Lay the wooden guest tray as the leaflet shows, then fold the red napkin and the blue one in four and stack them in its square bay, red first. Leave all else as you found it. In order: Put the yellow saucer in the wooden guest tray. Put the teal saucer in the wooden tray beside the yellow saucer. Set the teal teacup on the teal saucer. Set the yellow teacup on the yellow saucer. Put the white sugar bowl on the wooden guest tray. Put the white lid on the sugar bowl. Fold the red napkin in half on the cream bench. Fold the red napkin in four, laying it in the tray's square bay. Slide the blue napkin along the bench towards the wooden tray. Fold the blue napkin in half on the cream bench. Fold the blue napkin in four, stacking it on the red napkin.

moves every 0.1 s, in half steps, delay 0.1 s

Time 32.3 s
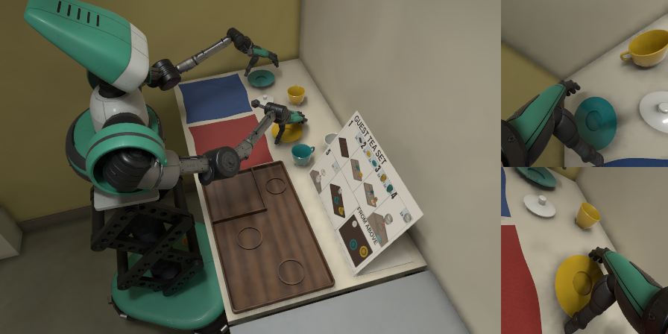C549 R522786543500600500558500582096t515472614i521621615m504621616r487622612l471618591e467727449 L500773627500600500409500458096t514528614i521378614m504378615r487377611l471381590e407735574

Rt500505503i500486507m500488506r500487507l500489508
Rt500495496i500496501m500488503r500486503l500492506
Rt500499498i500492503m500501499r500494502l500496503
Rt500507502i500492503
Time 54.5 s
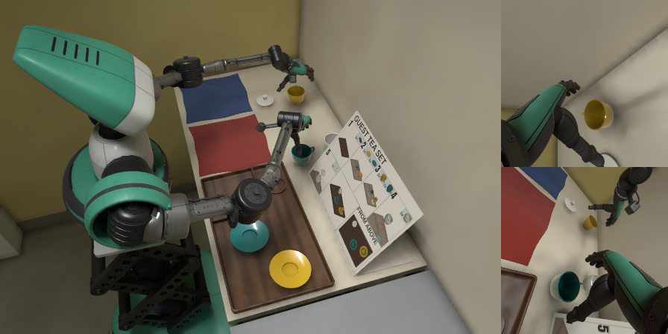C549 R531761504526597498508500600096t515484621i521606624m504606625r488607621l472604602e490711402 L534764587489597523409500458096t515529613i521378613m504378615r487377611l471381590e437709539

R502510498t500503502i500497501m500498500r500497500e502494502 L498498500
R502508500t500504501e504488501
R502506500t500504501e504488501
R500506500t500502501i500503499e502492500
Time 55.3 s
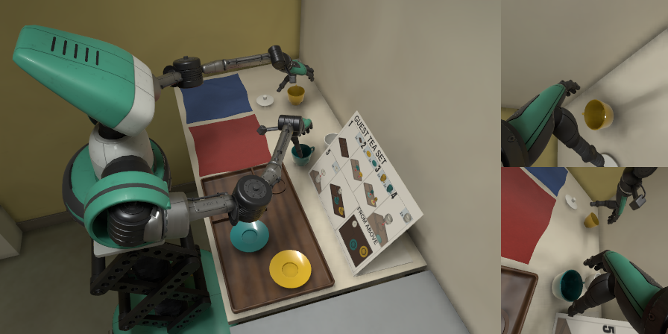C549 R531764504526597498509500600091t515494625i521598627m504601625r488602621l472601604e490709402 L534764587489597523409500458096t515529613i521378613m504378615r487377611l471381590e437709539

Rt500510502i500499500m500497500
Rm500498500
R498506498t500493498i500505498m500502500
R499522496
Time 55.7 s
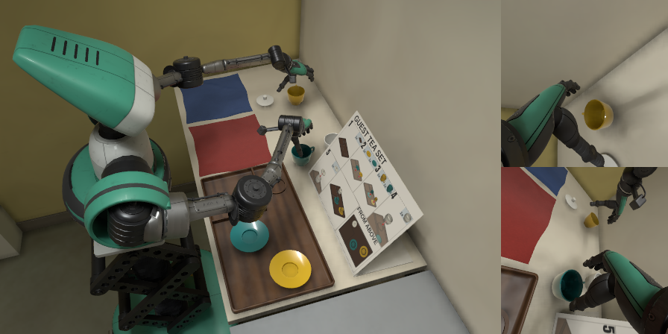C549 R531764504526597498509500600079t515502626i521594627m504599625r488602621l472601604e490709402 L534764587489597523409500458096t515529613i521378613m504378615r487377611l471381590e437709539

R501534496
R501540496
R500538498t500499500
R500534500
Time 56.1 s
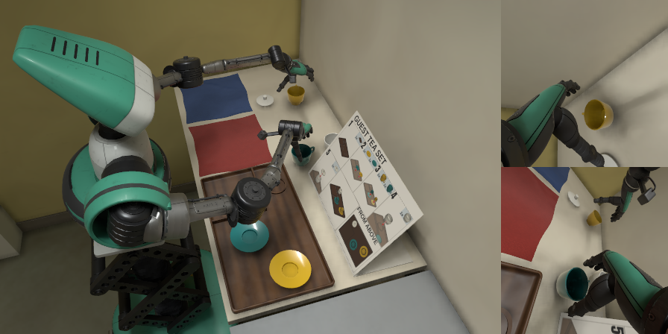C549 R531770504526597498509500600092t515492624i521597627m504601625r488602621l472601604e489712402 L534764587489597523409500458096t515529613i521378613m504378615r487377611l471381590e437709539

R498524500
R500512500
R500502498
hold
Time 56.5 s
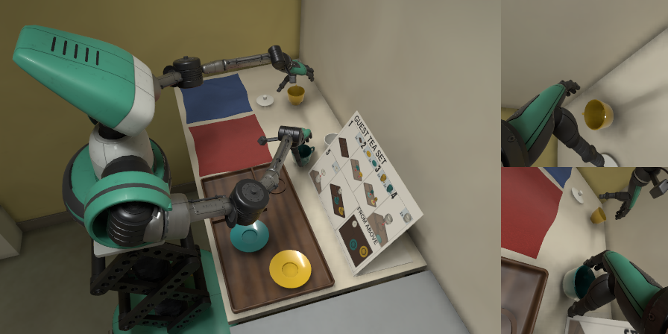C549 R531775504526597498509500600092t515492624i521597627m504601625r488602621l472601604e488714403 L534764587489597523409500458096t515529613i521378613m504378615r487377611l471381590e437709539

hold
R500500500t500503500m500497500r500497500l500498501
Rt500509500i500499498m500491500r500491500l500494503
Rt500512500i500495498m500488500r500488500l500491504
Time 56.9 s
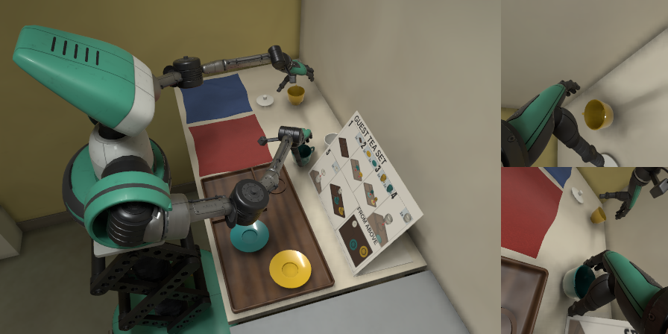C549 R531775504526597498509500600089t515494624i521597627m504600625r488600621l472600605e488714403 L534764587489597523409500458096t515529613i521378613m504378615r487377611l471381590e437709539

Rt500512500i500494499m500488500r499488500l500491504
Rt500511500i500491499m500489500r499489500l500490502
Rt500505500i500490500m499500500r500495500
Ri501500500m499500500r500499500l500498500
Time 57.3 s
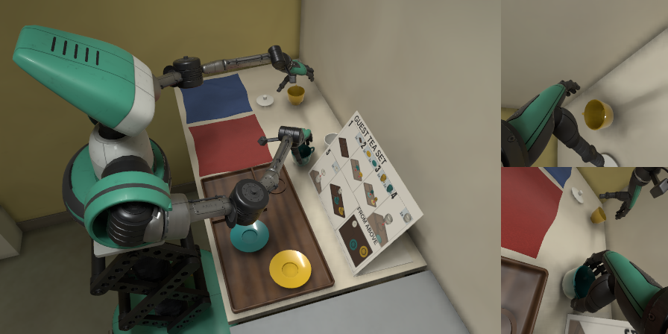C549 R531775504526597498509500600067t515506624i521588625m504588625r487584621l472587609e488714403 L534764587489597523409500458096t515529613i521378613m504378615r487377611l471381590e437709539

Rt500509500i500501501m500498500
Rt500514500i500498501m501496500
Rt500512500i500495501
R500494500t500512500i500494500m500493500r500497500l501499500
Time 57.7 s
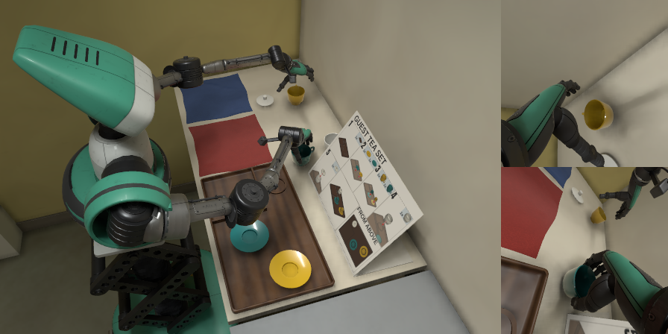C549 R531775504526597498509500600066t515508625i521589626m504589626r487586621l472587609e488714403 L534764587489597523409500458096t515529613i521378613m504378615r487377611l471381590e437709539

R498474498m500493499
R495452493500502500500l500499500
R486448479500514500500
R476458462500526500500
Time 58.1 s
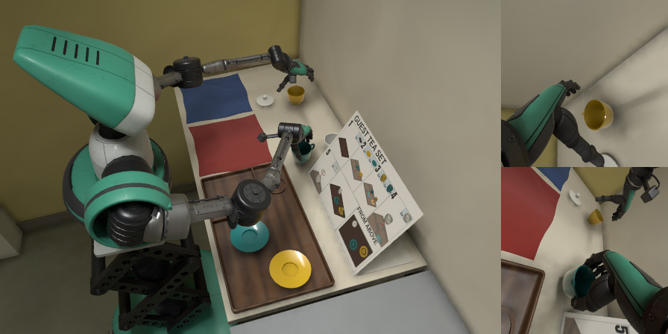C549 R530768502526597497512500599066t516507625i521588626m504588625r487584621l472586609e490712399 L534764587489597523409500458096t515529613i521378613m504378615r487377611l471381590e437709539

R470474448500534500500e523490442
R467486444500538502500e516496444
R464496441500540502500e511504451
R462498440498542502500t499513499r501498500
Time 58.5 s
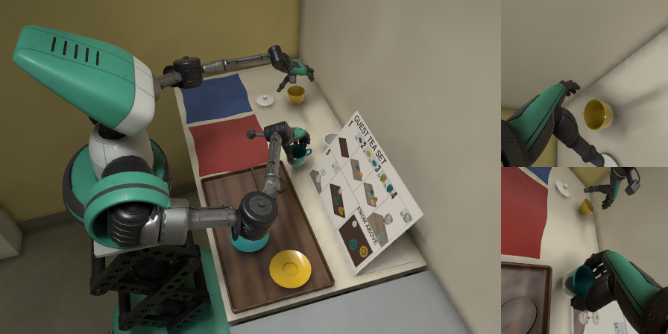C549 R525765492524597492533499594066t516507625i521588626m504588625r487584621l472586609e493711390 L534764587489597523409500458096t515529613i521378613m504378615r487377611l471381590e437709539

R462498438498542500500
R462496438498540500500
R462498438500540502500
R462498438500540502500
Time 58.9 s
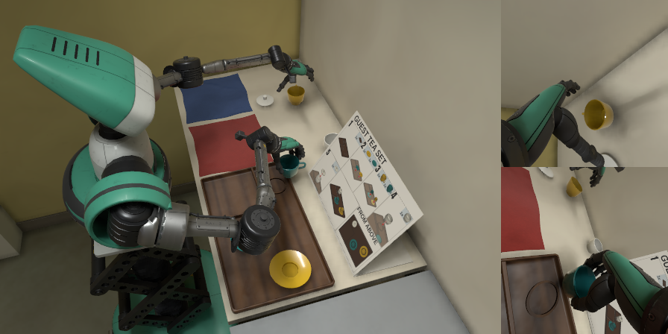C549 R517764480522597486558499581066t515508625i521588626m504588625r488584622l472586609e494713382 L534764587489597523409500458096t515529613i521378613m504378615r487377611l471381590e437709539

R463498436498540502500
R462496438498540502500e498508481
R462498438498542502500e498508483
R462498438498542502500
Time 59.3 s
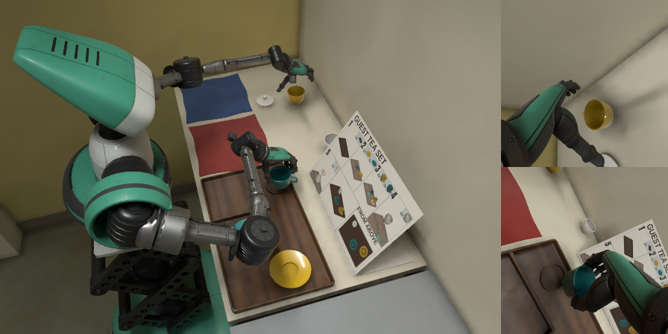C549 R510764467516597481579499562066t515507625i521588626m504588625r488584622l472586609e493716376 L534764587489597523409500458096t515529613i521378613m504378615r487377611l471381590e437709539

R465498437498542502500
R465498437498540502500
R463498436498540502500
R462498438498540502500
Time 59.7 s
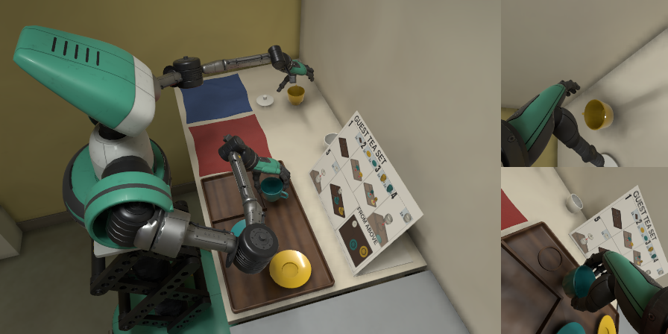C549 R502763453509597477594499534066t515508625i521588626m504588625r488584622l472586609e492719371 L534764587489597523409500458096t515529613i521378613m504378615r487377611l471381590e437709539

R462498438498542502500e490516488
R462498438498540502500e510476492
R462498440498540502500e531424497
R464498439498540502500e538398502 L500500500
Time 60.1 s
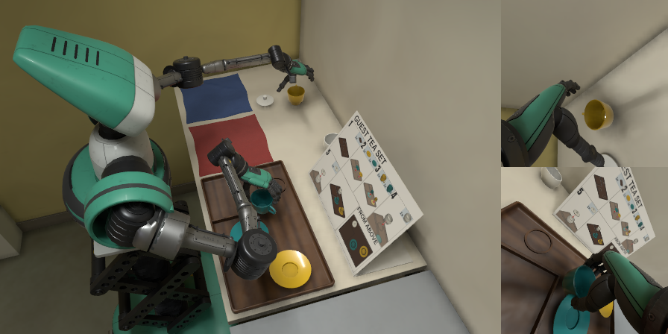C549 R495763442503597476600499510066t515508625i521588626m504588625r488584622l472586609e491720369 L534764587490597523409500458096t515529613i521378613m504378615r487377611l471381590e437709539

R465496437498542502500e530402505
R465498437497542503500e518424502
R467502444497540503500e510446500
R474510453497534503500e506466501
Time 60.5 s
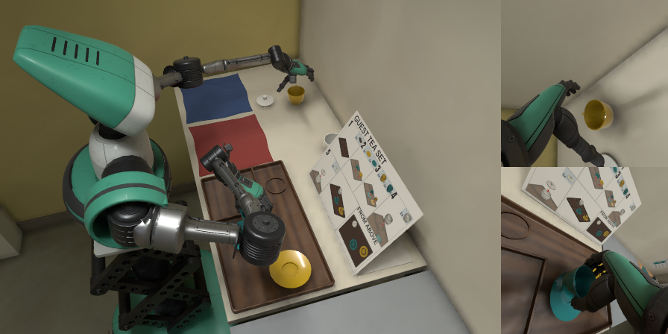C549 R487763428495597476598499478066t515508625i521588626m504588625r488584622l472586609e498699368 L534764587490597523409500458096t515529613i521378613m504378615r487377611l471381590e437709539

R480524469498522502500e505478507
R489536483e504484511
R495528493e503482513
R498512498e502484511
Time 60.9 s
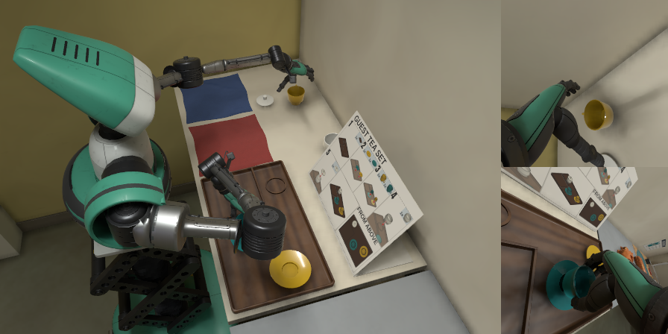C549 R485768424493597476595499469066t515508625i521588626m504588625r488584622l472586609e498696369 L534764587489597523409500458096t515529613i521378613m504378615r487377611l471381590e437709539

Re501490504
hold
hold
hold
Lt500497502i500503502m500503502r500502502l500501501
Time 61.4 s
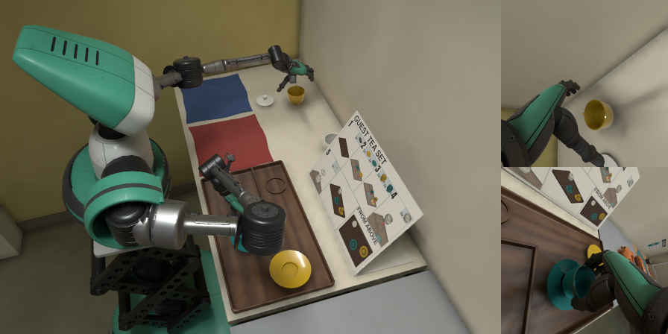C549 R484769423492597476595500469066t515508625i521588626m504588625r488584622l472586609e498694371 L534764587489597523409500458096t515529613i521378613m504378615r487377611l471381590e437709539

R502500498e502492500 Lt500493505i500508506m500508506r500508506l501506506
R505504495t498513500m501494500r500498500e502484500 Lt500488507i500512508m500512508r500512508l501510508
R506506493e502482502 Li500512508m500512508r500512508l500511508
R503506495e501482504 Li500513506m500513504r500512505l500510507
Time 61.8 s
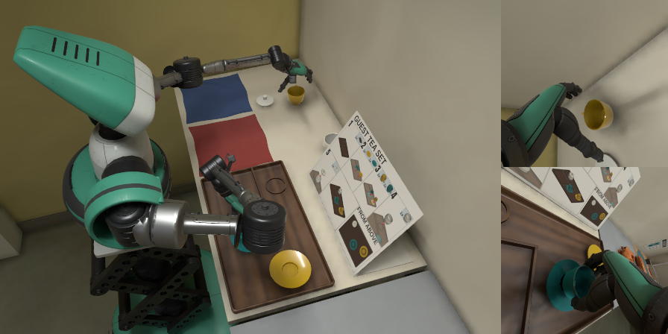C549 R485769423492597475595500469066t515507625i521588626m504588625r488584622l472586609e499693371 L534764587489597523409500458096t515520619i521387620m504387622r487387618l472389597e437709539

R500508498e500488510 Lt500496502i500507503m500506502r500506502l500505504
R500508500e499488512 Lt500495503i500505502m499504501r500505500l500503503
R500510500e502484511 Lt500493503i500502501m499503500r500503500
R500510500t500513499i499496500m501494499r500498500e502488511 Lt500500499i500504501m500502500l500503502
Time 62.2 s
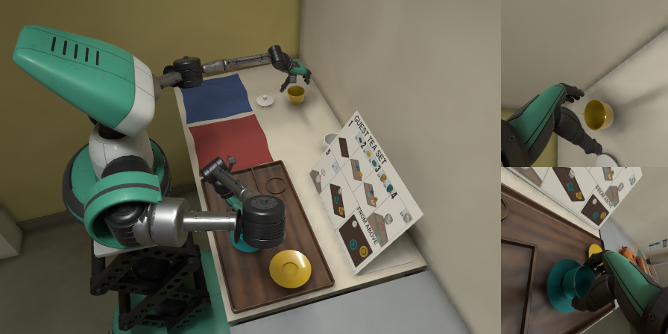C549 R485771422492597475595500469066t514507625i521588626m504589626r487584622l472586609e499689373 L534764587490597523409500458096t515512623i521397625m504397625r487397621l472397603e437709539

R500510500e500496508 Lt500497500i500506501m500503500
R500498500 L500500500t500499501i500501500m500501500l500501501
Lt500500501l500501500
Rt501513499 Lt500500501m500499500
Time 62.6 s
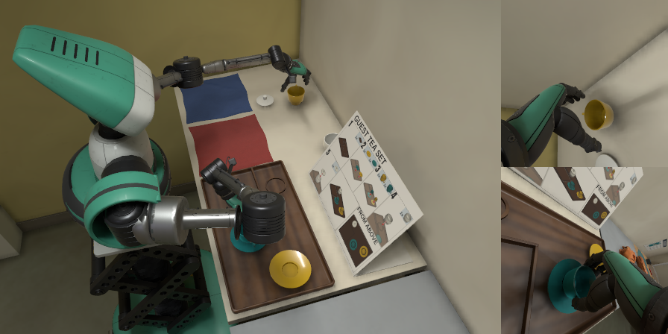C549 R485772422493597475595499469066t514507625i521588626m505588625r487584622l472586609e499688374 L534764587490597523409500458096t515510623i521401626m504399625r487398621l472399604e437709539

Lt500498501
Lt500497501i500499500
hold
Rt501512500m500495500
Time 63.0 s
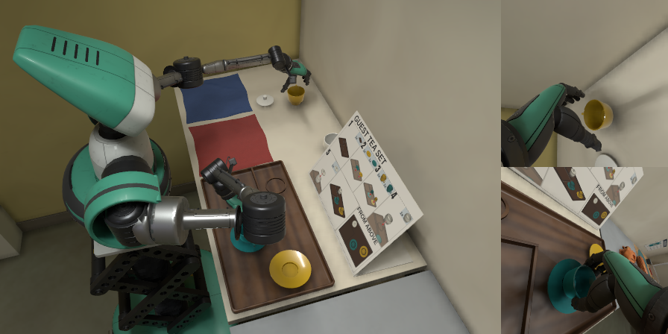C549 R486772422492597475595500469066t515507624i521588626m505588625r487584622l472586609e499688374 L534764587489597523409500458095t515509624i521398625m504399625r487398621l473402606e437709539

R500500500t500506500i500498500m500497500r500499500 L502506500t500499500
Rt499500500i500501500m501500500r500501500 L507520504
Rt499499500m500501500l500501500 L509532504
Rt500499500i500502500m500502500r500502500l500502500 L507536504
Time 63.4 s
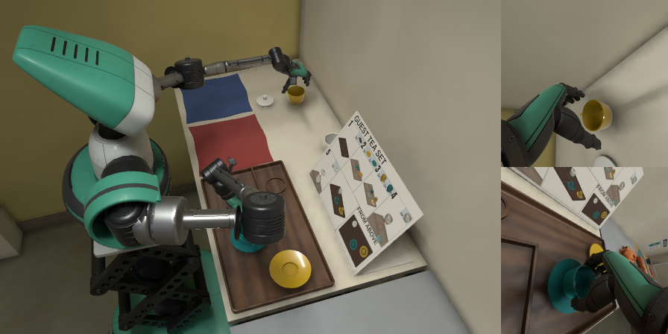C549 R486772422492597475595500469068t515506624i521589626m505589625r487585622l472586609e499688374 L535768587489597523409500458094t515507624i521398626m504399625r487398621l473402606e440710537

Rt500498500i500502500m500502500r500503500l501500500 L503534503
Rt500497500i500504500m500503500r500504500l500504500 L502532500
Rt500490500i500509500m500508500r500512500l500510497 L500522500
Rt500490500i500509500m499508500r500512500l500511496 L500510500
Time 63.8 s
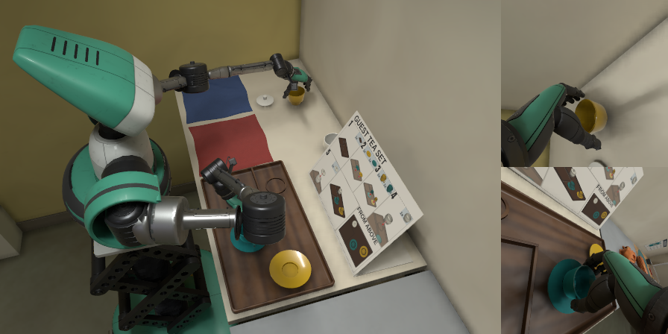C549 R486772422492597475595500469074t515503624i521592626m505592625r487588622l472590609e499688374 L536774588489597523409500458094t515508624i521398626m504399625r487398621l473402606e442711534

Ri500505500r500509500l500508497
hold
hold
Lt500496500i500503500m500503500r500504500l499504502
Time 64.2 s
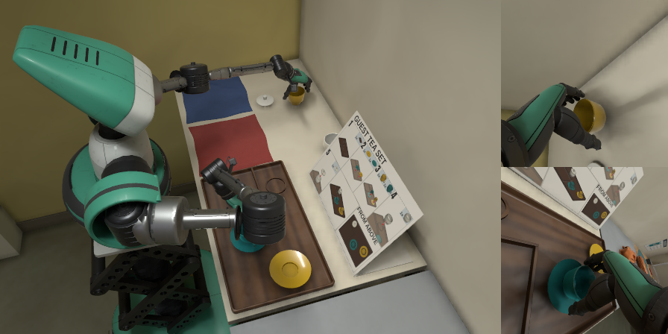C549 R486772422492597475595500469090t515494624i521600626m504599625r487599622l472599605e499688374 L536774588490597523409500458094t515508624i521398626m504399625r487398621l473402606e443711534

Lt500490500i500508500m500509500r500509500l500509503
Lt500488500i500511500m500512500r500512500l500512503
Lt500488500i500510500m500512500r500512500
Lt500494500i500510500m500511500r500511500
Lt500499500i500502500m501500500r500504500l500499500
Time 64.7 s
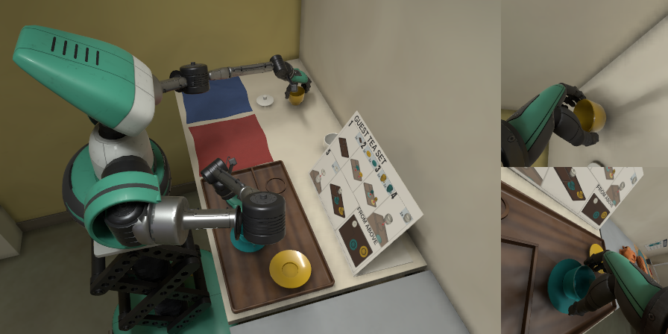C549 R486772422492597475595500469090t515494624i521600626m504599625r487599622l472600605e499688374 L536774588490597523409500458070t515495624i521410626m504410625r487410621l473415609e443711534

Lt500494500i500498500m500500499l500497500
Lt500487500i500499500
R500494498 L498496498500502502500t500485500i500504500m500503500
R500474498 L499484487500504500500t500488500m500505500r500503500
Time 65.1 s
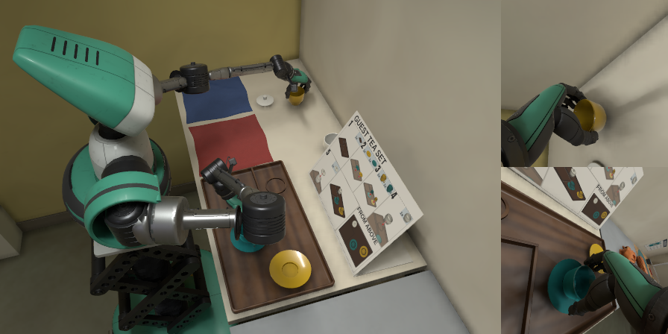C549 R486772422492597475595500469090t515494624i521600626m504599625r487599622l472600605e499688374 L536774588489597523409500458068t516493624i521411626m504409625r487414621l473412609e443711534

R508454492502498500500e498462479 L498472473500510500500t499488499i500507500m500508500l500502500
R535450473504490499500e492448443 L494474443500522500500
R562458450508484500500e481446400 L490484416500532500500
R582466434511480498500e467452370 L488488397500538500500
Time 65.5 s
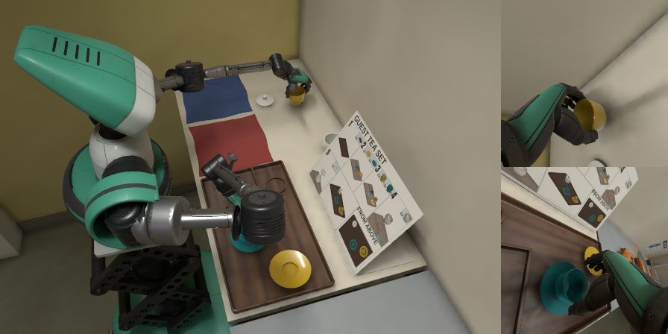C549 R490764419493597477596500473090t515494624i521599626m504599625r487599622l472600605e497679362 L535770580491597524405500467066t515492624i521412626m504410625r487415622l473414609e434712540

R585474429511478498500e455468363 L487494391500538500500
R589472430511476498500e440486364 L489492393500540500500
R589472432511476498500e426514363 L488492395498540502500
R589474430509478498500e421530378 L488492395498540502500
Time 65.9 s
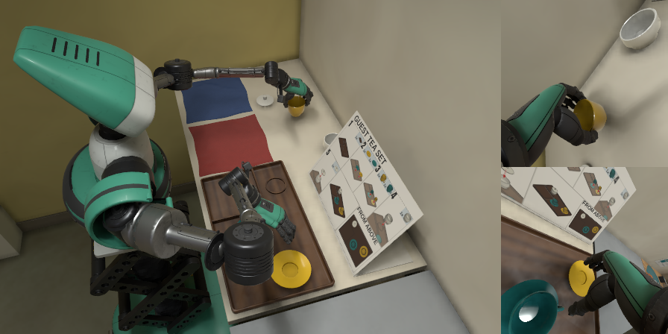C549 R505759407496598483599502486090t515494624i521599626m504599625r487599622l472600605e490675342 L533769562498596527400500490066t515493624i521412626m504410625r487415622l473414609e426714544

R588476427509478498500e418534398 L488494395498538502500
R590474428509478498500e419536414 L489492393498540500500
R590474428511478498500e427528433 L489492395500540500500
R590476428511478498500 L488494395500540500500
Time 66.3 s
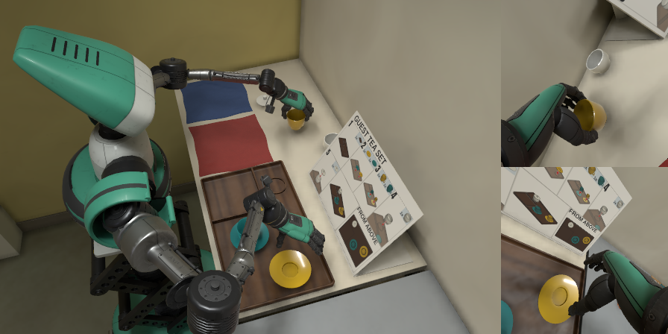C549 R523754394498599489600502502090t515494624i521599626m504599625r487599622l472600605e474681320 L531768541505597526402500517066t515493624i521412626m504410625r487415622l473414609e422714545

R589474430511478498500 L488494397498538502500
R587476431509478498500 L490494397498538502500
R580476436509480498500 L490492397498540500500e513500495
R562482450507484497500 L488492397500540500500e516500493
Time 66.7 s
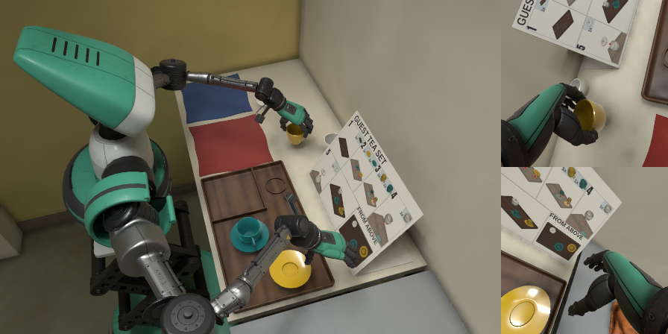C549 R541750380499600496598501517090t515494624i521599626m504599625r487599622l472600605e464684312 L529766520511597523410500543066t515493624i521412626m504410625r487415622l473414609e422715545

R542486466504488499500 L488492397500538500500e521502490
R522494482502494498500 L488492395498538500500
L490492397498538500500
L488492397500540502500
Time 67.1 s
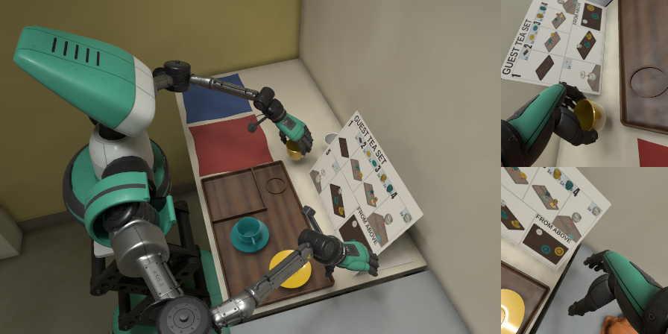C549 R551747373500600500597500526090t515494624i521599626m504599625r487599622l472600605e463684312 L527765499517596520425500566066t515493624i521412626m504410625r487415622l473414609e426715543

L488492397500540502500
L490490397500538500500
L490492397498538500500
L490492397498538500500
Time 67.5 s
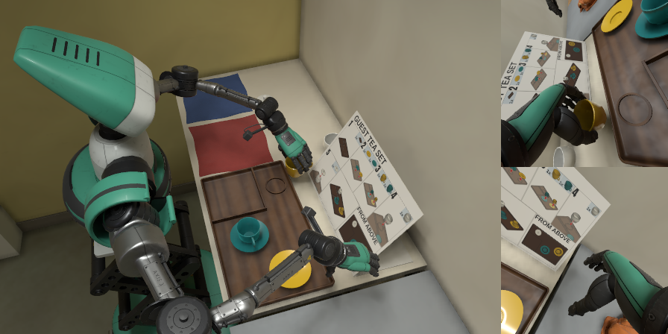C549 R551747373500600500597499526090t515494624i521599626m504599625r487599622l472600605e463685312 L525764478522597514446500584066t515493624i521412626m504410625r487415622l473414609e433718538

L488494399500540500500
L488492397500540500500
L490492397500538500500e547500453
L490492397498538500500e548498449
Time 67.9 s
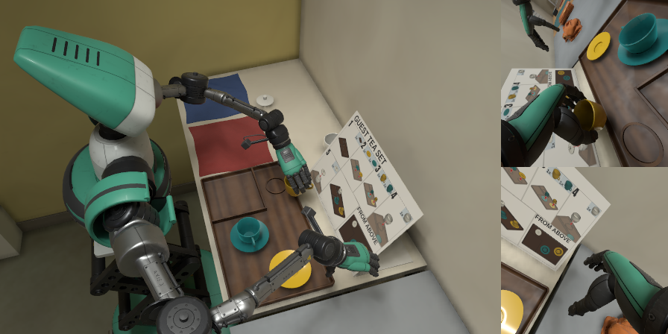C549 R551747373500600500597500526090t515494624i521599626m504599625r487599622l472600605e463685312 L523762457525597508471500596066t515493624i521412626m504410625r487415622l473414609e442720530

L490490397498538500500
L488492397498540500500
L490492397500540500500
L490492399500538500500
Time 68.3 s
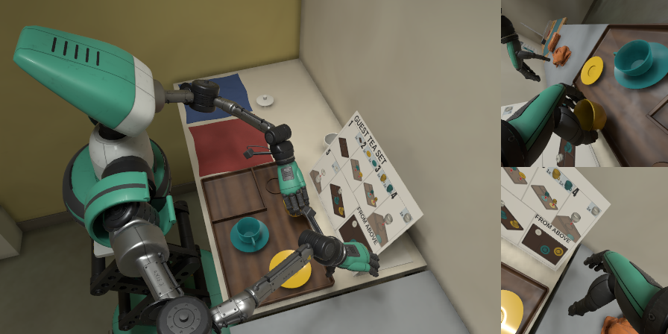C549 R551747373500600500597500526090t515494624i521599626m504599625r487599622l472600605e463684312 L520761433526597500501500600066t515493624i521412626m504410625r487415622l473414609e454720515

L490490397500538500500
L488492397500538500500
L490492397498538500500
L490492399498538500500t498487499m501506499r501503500e531478406
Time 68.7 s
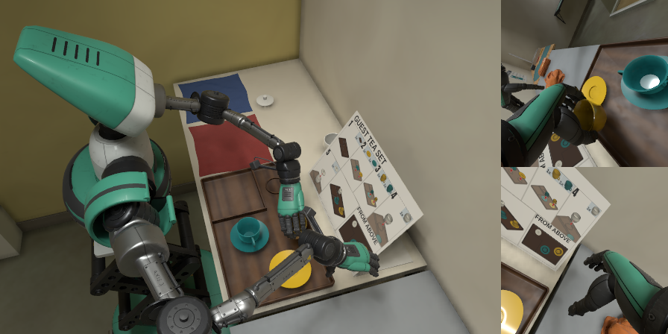C549 R551747373500600500597500526090t515494624i521599626m504599625r487599622l472600605e463684312 L519760415525597494525500597066t515493624i521412626m504410625r487415622l473414609e460719502

L490498406498538500500e529462408
L492512425500530500500e521464423
L495528448500520500500e511478441
L498540473500510500500e504492464
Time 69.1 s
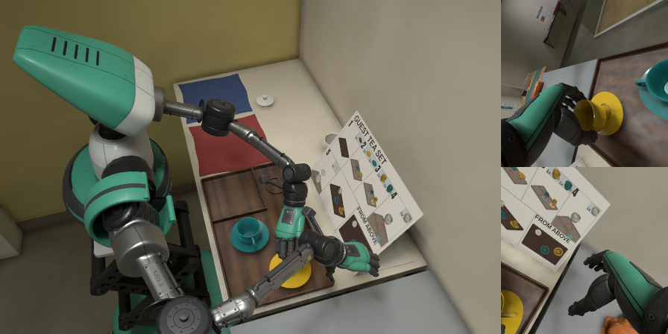C549 R551747373500600500597499526090t515494624i521599626m504599625r487599622l472600605e463685312 L516761394522597487550500587066t514493624i521413626m505411625r488415622l473414609e466712481

L501538488498504498500e500496482
L500526498e499500496
L498510500
Lt500486500m500505500r500502500
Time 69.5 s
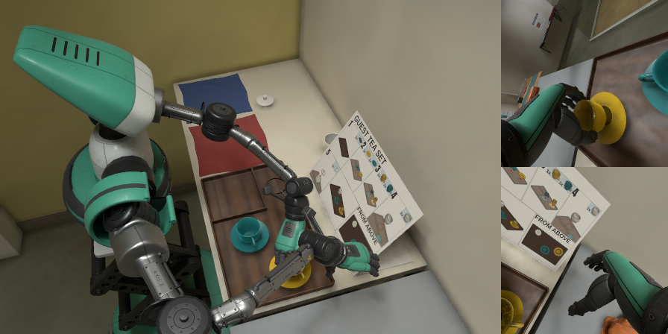C549 R551747373500600500597499526090t515494624i521599626m504599625r487599622l472600605e463684312 L516768391522597486552500585066t514493624i521413626m505411625r488415622l473414609e466712478

hold
R500498500
hold
hold
